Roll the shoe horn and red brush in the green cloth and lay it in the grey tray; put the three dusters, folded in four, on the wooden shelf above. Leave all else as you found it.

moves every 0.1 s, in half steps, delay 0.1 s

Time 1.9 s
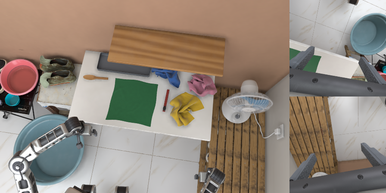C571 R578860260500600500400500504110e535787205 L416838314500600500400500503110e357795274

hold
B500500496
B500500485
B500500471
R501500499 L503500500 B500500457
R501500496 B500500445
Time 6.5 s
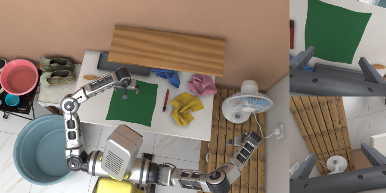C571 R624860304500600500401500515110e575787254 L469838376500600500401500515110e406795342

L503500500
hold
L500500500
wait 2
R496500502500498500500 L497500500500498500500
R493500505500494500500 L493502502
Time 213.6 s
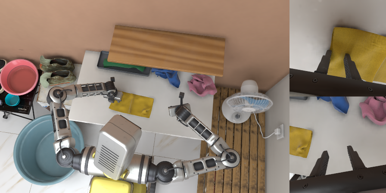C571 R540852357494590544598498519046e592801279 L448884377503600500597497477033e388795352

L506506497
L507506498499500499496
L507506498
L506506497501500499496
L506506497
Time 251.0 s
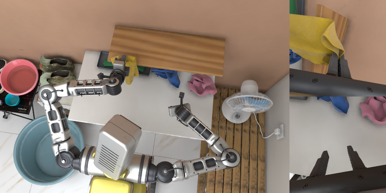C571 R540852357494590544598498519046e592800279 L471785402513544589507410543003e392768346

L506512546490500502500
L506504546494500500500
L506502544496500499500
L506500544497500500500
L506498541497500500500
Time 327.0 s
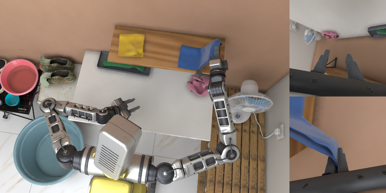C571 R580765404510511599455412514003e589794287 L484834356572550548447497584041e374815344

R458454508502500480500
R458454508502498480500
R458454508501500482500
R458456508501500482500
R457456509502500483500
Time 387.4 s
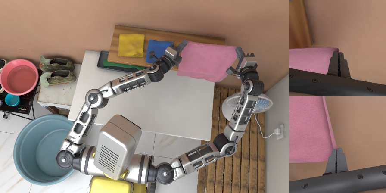C571 R601756397490526596504404526002e586790294 L543757406564510576503401511002e443773342

R502468518507502498500 L502470518507500498500
R502472515506502500500 L502470515507500498500
R503476511506500500500 L503474511
R503480508 L502482507504500498500
R502486507503500500500 L500488506
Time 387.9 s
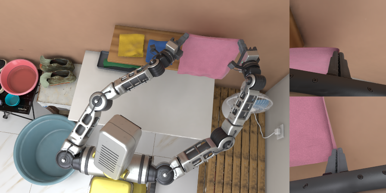C571 R602749401490521597503402521002e583786299 L544749410564504577501400505002e448772338

R500492503 L499492504503500500500
L501494501
R500498500
L500500500
hold
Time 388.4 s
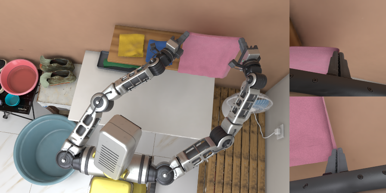C571 R602747402490520598503402520002e582784301 L544748411564503577501400503002e449771337

hold
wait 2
R501500501
L500498503500502500500
R500498503 L500496503500504500500
R500496506501500499500 L500496503500506500500
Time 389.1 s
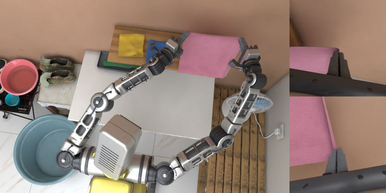C571 R602747402490520598503402520002e581784301 L544748411565503576501400503002e449771337

R499496507 L499496504500508500500
R499496507 L499496507501510499500
R499496507 L499494507501510499500
R499496507503500500500 L499494507501508499500
R499496507 L500494506503508500500
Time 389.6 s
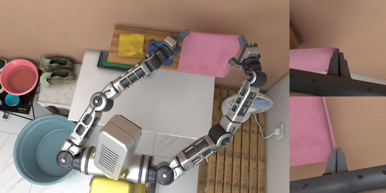C571 R602746404490519598503402520002e580782303 L544746413571502571501400503002e449772337

R500498506 L500496506503506500500
R502498504 L500496503500504500500
R500498503 L500498500500504500500
hold
hold
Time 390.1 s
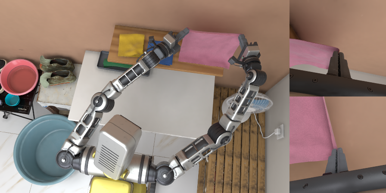C571 R602745405490518598503402519002e579782304 L544746413574502567501400502002e450772337

hold
hold
hold
hold
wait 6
R501502501 L500502503
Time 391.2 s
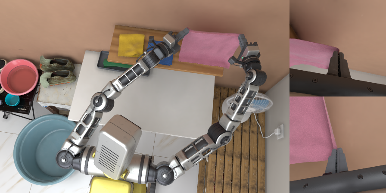C571 R602745405490518598503402519002e579782304 L544746413574501567501400502002e449772337

R501506501 L500504503
R502510504 L500510503
R503514506 L500516506
R500520508503500500500 L500522508
R502526510 L502526510500502500500
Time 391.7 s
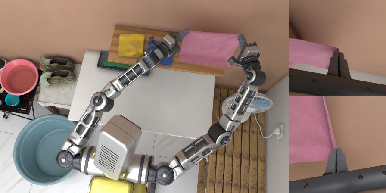C571 R602748406490518598503402519002e579783304 L544748414574501567500400501002e449773338

R503530511 L502530510
R503530511 L501530511497502500500
R502532513 L501532511
R503532514 L502532510
R503532514 L502534513499500501500
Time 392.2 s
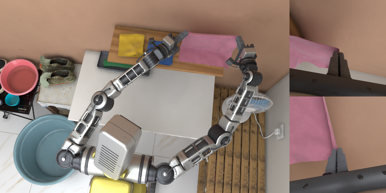C571 R603756410490517598502402518002e581788304 L545756417575502566501400503002e448778340

R503532514 L502532513497500500500
R503532514 L503532511496500502500
R502532515 L501532511496500502500
R501532514 L502532510496500502500
R501532511 L501532511496500502500
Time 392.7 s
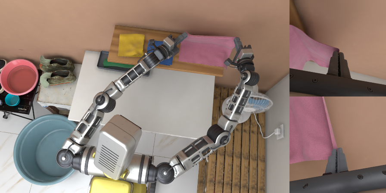C571 R603766414490517598503402518002e581793305 L545766421575505566502400506002e450782340

R502532507 L502532507493500502500
R503534503 L500532503493500502500
R501534501497500500500 L500534500490500502500
R501534501493500502500 L499536501489500503500
R500534500490500502500 L501534499487500505500
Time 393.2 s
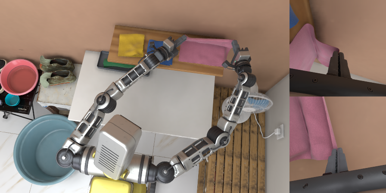C571 R604774415490519598503402519002e582797304 L545774422575511565503401513002e450785341

R500532494490500502500 L498532496485498505500
R498530487489500501500 L498530490482496505500
R496528480489500501500 L497528486483494506500e486494506
R497528476489500501500 L496528480483494506500
R497528473490500502500 L495526479483494506500
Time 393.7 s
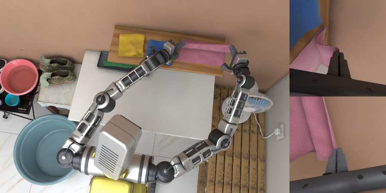C571 R603782412490528595504404528002e583799301 L545782419572524565507404527002e449786342

R496526475490500502500 L496524478483494506500
R496522475490500502500 L496522478485494505500
R496522475490500502500 L495522476487494505500
R496522475490500502500 L495522476489494506500
R494522473492500500500 L495520476490494505500
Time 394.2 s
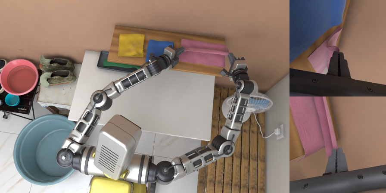C571 R602788405490536593506407537002e587801294 L544789413567536565510409540002e446785344

R496520472494500500500 L496518475493494505500
R497518473496500502500 L496518475494494503500
R497516476 L496516478496494504500
R496512480497500500500 L495514482497494503500
R498510485 L497510486
